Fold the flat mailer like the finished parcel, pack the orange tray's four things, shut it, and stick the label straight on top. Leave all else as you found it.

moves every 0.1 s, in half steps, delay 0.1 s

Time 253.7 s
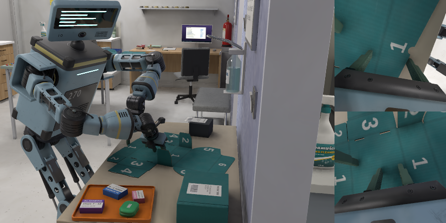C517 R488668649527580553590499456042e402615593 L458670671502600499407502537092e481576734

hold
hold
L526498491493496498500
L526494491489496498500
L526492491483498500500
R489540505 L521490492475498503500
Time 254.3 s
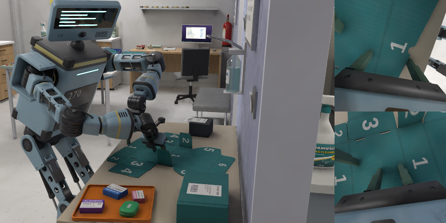C517 R488668649527580553590499456042e402615593 L459669671500600495407502537093e482576738

L523488491468498506500e514500559
L523486491466498508500
L525480487470502507500
L527476485478506504500
L529470482487508499500
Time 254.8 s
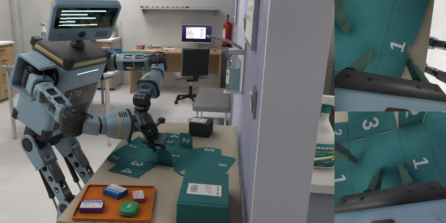C517 R488668649527580553590499456042e402615593 L460666670490595470408502539093e485578753

L531468482495508496500
L534468482
L537470483496498495500
L540474483
L541478482
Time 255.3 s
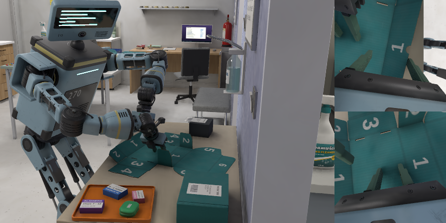C517 R488668649527580553590499456042e402615593 L463658668486594469411502545092e485575755

L545482480496498491500
L545486480495498489500
L541488482495498489500e498486494
L540488483496498491500
L540494483496498491500
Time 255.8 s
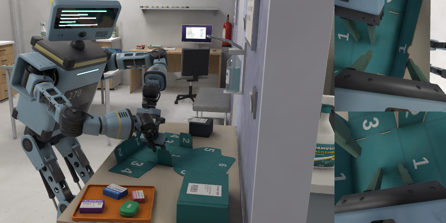C517 R488668649527580553590499456042e402615593 L472653664492594466411508544091e485573754

L540498483496498491500
L540502483496500491500
L538506484497500492500
L537512486497500492500
L534518485496500491500
